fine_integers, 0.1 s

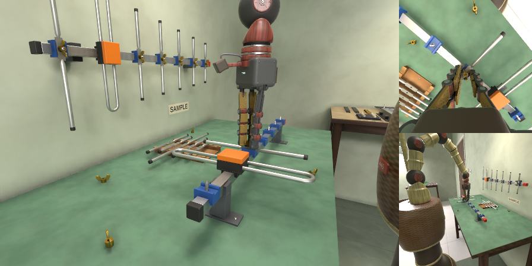R 514 170 102, 0 0 -100, -63 78 0, 21. Base. Camera 427 669 246, 39 -88 -26, -92 -40 0
51441,17019,10241,-10437,29614,22,2051,0,0,0

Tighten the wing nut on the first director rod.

50614,16375,10562,-10484,29587,16,2018,16,20,3
